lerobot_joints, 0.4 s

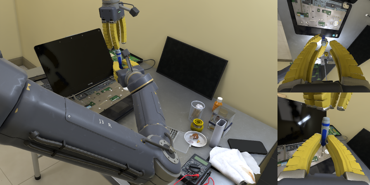R joints 47 26 -63 85 -77 20 -73, 695 52 947, 43 89 -16, 90 -40 18, 14. L joints 85 24 -82 85 -130 102 -39, 683 68 1036, 14 -14 -98, 93 37 8, 37. Camera 19 -612 1428, 65 53 -54, 68 -72 11
{"right_j1.pos": 46.9, "right_j2.pos": 25.8, "right_j3.pos": -63.4, "right_j4.pos": 84.9, "right_j5.pos": -77.5, "right_j6.pos": 19.8, "right_j7.pos": -72.5, "right_grip.pos": 13, "left_j1.pos": 84.6, "left_j2.pos": 23.6, "left_j3.pos": -81.9, "left_j4.pos": 85.4, "left_j5.pos": -130.0, "left_j6.pos": 101.9, "left_j7.pos": -39.4, "left_grip.pos": 34}

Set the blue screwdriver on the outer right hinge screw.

{"right_j1.pos": 47.0, "right_j2.pos": 25.7, "right_j3.pos": -63.5, "right_j4.pos": 84.9, "right_j5.pos": -77.6, "right_j6.pos": 19.9, "right_j7.pos": -72.3, "right_grip.pos": 8, "left_j1.pos": 84.3, "left_j2.pos": 23.5, "left_j3.pos": -82.0, "left_j4.pos": 85.2, "left_j5.pos": -130.0, "left_j6.pos": 101.5, "left_j7.pos": -39.8, "left_grip.pos": 33}
